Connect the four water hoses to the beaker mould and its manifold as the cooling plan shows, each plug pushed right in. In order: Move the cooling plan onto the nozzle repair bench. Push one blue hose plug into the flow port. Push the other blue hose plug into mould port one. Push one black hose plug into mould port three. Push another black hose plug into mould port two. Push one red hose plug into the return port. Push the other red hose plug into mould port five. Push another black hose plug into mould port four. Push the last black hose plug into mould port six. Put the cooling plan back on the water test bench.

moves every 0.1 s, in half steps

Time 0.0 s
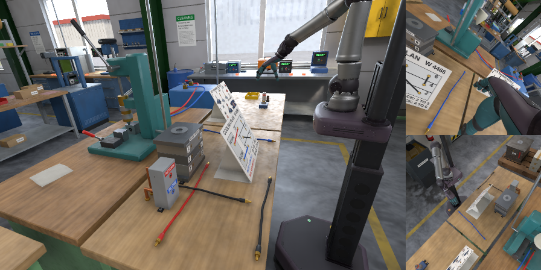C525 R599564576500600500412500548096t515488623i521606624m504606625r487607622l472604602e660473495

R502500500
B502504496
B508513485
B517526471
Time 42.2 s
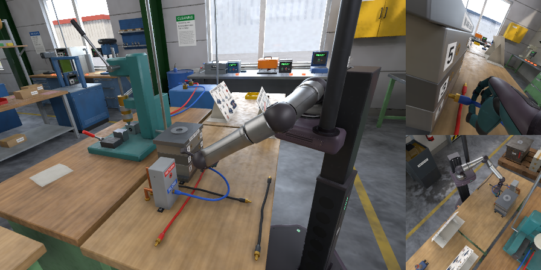C525 R499653481482591537549475584001t518534607i520554609m507545563r490544556l478542550e565563414

R498498501
R496498505
R493500504
R491500505
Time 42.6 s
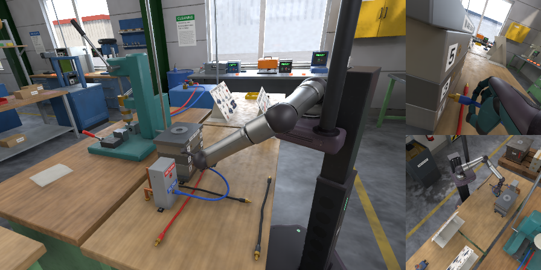C525 R498654482481591537548476584001t518534607i520554609m507545563r490544556l478542550e565564413

R493500504
Rt501515492i502486491
R495498503t501517490i502484489
Rt501519489i503482488
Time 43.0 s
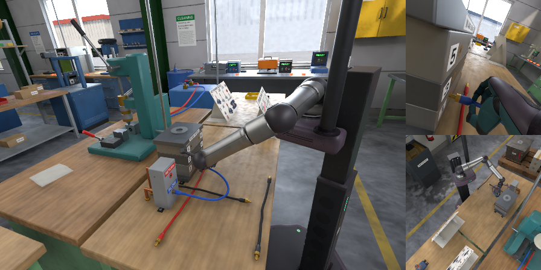C525 R498654482481591537548475584001t518534607i519554608m507545563r490544556l478542550e565564413

Rt502521487i504481486
Rt503523485i505479484
R496498502t503524484i505478483
R504498500i505478484
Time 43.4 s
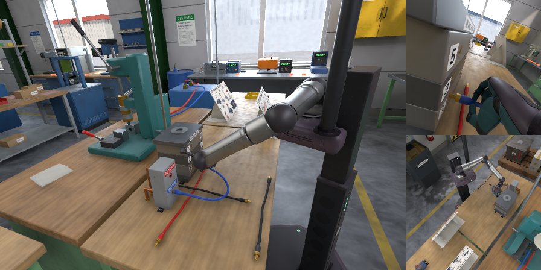C525 R498654482481591537548475584000t518534606i519554608m507545563r490544556l478542550e565564413

R514498497
R514498497
Rt503523486i505479485
R506498499t502518489i504483488m500500499r500500499
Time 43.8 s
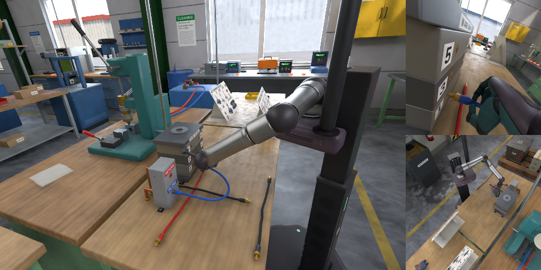C525 R499653482481591537548476584000t518534607i519554608m507545563r490544556l478542550e566563412

Rt501514492i503486492r500500498l500501499
Rt501512494i503488494r500500499
Rl500500501
Ri503488493
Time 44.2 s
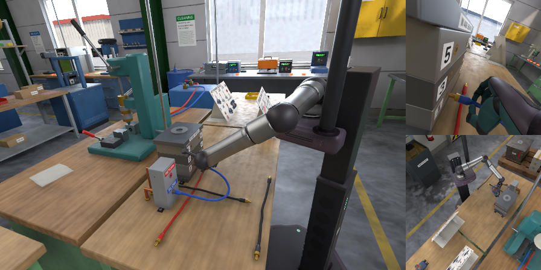C525 R500653481481591537548476584001t518534607i519554609m507545562r490544555l478543550e566563412

Rm500500501
R501500502499500498500
R500504504498502496500
R501508506497502495500r500500501
R499506507
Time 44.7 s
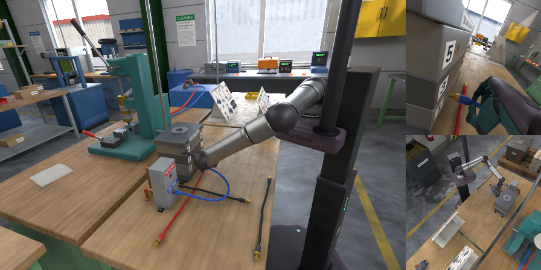C525 R499654482483591537548475584001t518534607i519554609m507545563r490543555l477542551e565564413

R498502505
R495498503
R493498504
R491498505
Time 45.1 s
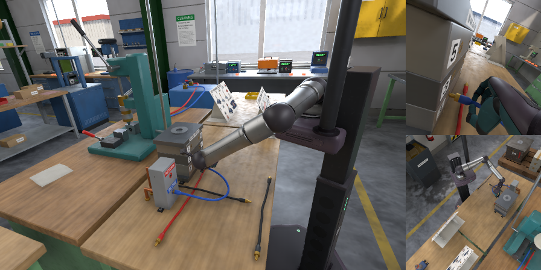C525 R499655482484592536548475584001t518534607i519554609m507545563r490543556l478542551e564564414

hold
R495498503t501514493i503487492
Rt501516491i503485490
Rt502518489i504483488
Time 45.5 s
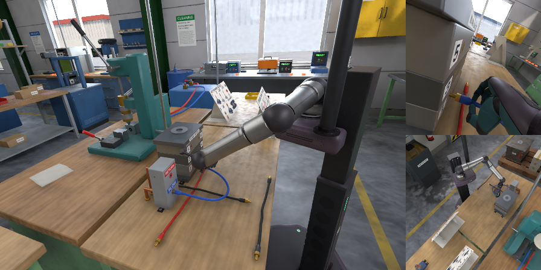C525 R498655482484592536548475584001t518534607i519554609m507545563r490543556l478542551e563564415

Rt502520488i504481487
Rt502522486i504480485
Rt503524484i505478483
R505498502
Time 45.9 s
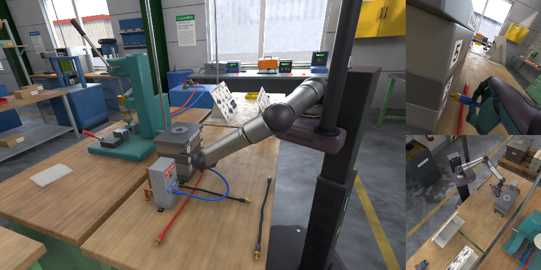C525 R498655482484592536548475584000t518534607i519554608m507545563r490543556l478542551e563564415

R512498498i505478484
R512496496
R508494494t503523486i505479485
R503492496t502518489i504483488m500500499r500500499l501500499
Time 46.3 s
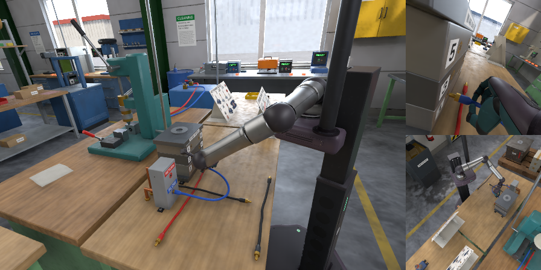C525 R499654482484592536548475584000t518534607i519554608m507545563r490543556l478542551e564563414

R499494498t501514492i503486492r500501498
R496496502t501512493i503488493r500500499
R493498504
R493498504
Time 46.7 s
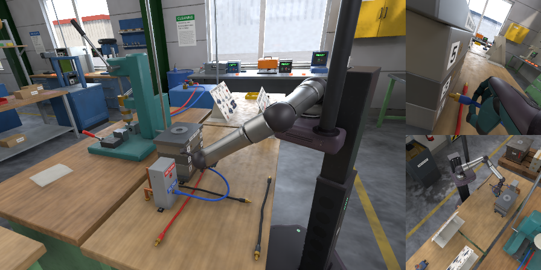C525 R499654482484592536548475584001t518534607i519554608m507545562r490543555l478542550e564563414

R491498505m500500501
Rr500500501l500500501
Rt501515492i503486491
Rt502517491i504484490
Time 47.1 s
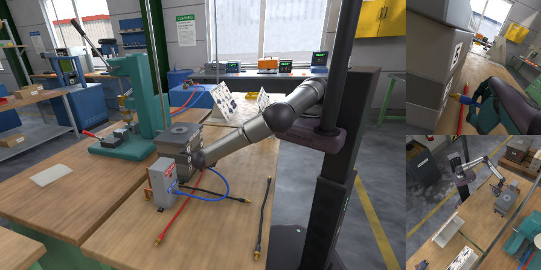C525 R498654482484592536548475584001t518534607i519554608m507545563r490543556l478542551e563564415

Rt502519489i504482488
Rt502521487i504480486
Rt503523485i505479484
R501500502t503524484i505478483
R509500500i505478484
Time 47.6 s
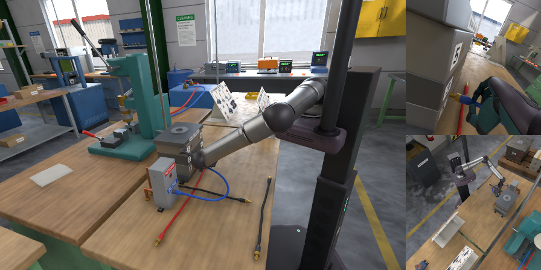C525 R498654482484592536548475584000t518534606i519554608m507545563r490543556l478542551e563564415

R514496497
R511490494
R505488493t502521488i504481487
R500490496t501516491i503484490m500500499r499501499l500500499
